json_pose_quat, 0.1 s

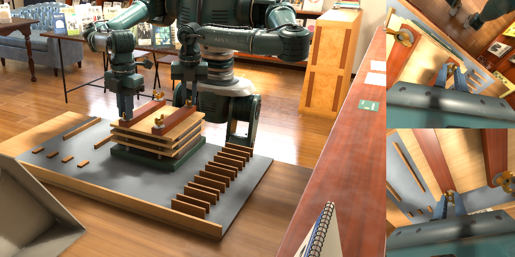R 530 -52 159, 0 0 -100, 13 99 0, 18. L 346 61 161, 0 0 -100, -42 91 0, 18. Base. Camera 1404 589 603, -82 -40 -42, -44 90 2
{"right": {"position": [0.530, -0.052, 0.159], "rotation": [0.000, 0.067, 0.998, 0.001], "gripper": 0.018}, "left": {"position": [0.346, 0.061, 0.161], "rotation": [0.002, 0.216, -0.976, 0.001], "gripper": 0.018}, "base": [0.000, 0.000, 0.000]}

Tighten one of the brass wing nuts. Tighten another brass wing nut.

{"right": {"position": [0.529, -0.052, 0.159], "rotation": [0.000, 0.323, 0.946, 0.000], "gripper": 0.001}, "left": {"rotation": [-0.002, -0.031, -1.000, 0.002], "gripper": 0.000}}
